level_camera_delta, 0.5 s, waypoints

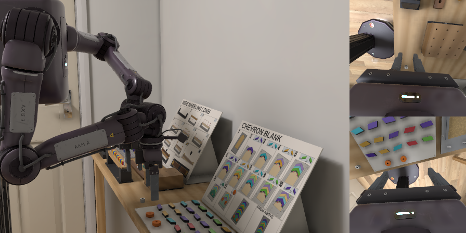R -68 407 1185, 0 100 0, 17 0 -99, 110. L -147 438 1504, 0 100 0, 95 0 33, 29. Base. Camera 531, 0 17 99, 100 1 0

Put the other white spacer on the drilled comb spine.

R500500499500500500500 L533523409500500500500 B500500500
